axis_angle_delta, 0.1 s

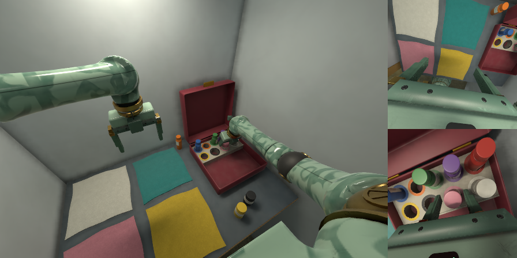R 560 -451 72, 35 -3 -94, -10 -100 -1, 53. L 475 -27 355, 0 0 -100, 0 -100 0, 110. Camera 110 -36 697, 68 -32 -66, -43 -90 0

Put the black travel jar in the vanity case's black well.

right position: -0.3 0.0 1.6; rotation: 0.81 0.58 0.10 0.2
left position: 0.0 0.0 0.0
